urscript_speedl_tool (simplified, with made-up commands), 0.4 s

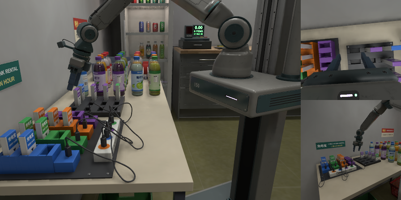R -322 222 912, -35 94 -1, -3 0 100, 64. Base. Camera 357, 0 30 95, 100 0 0

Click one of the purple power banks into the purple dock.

speedl(in_tool([0.023, 0.193, 0.037, 0.00, 0.00, 0.00]), a=5)
rq_move(105)
set_base([0.000, 0.000, 0.000])
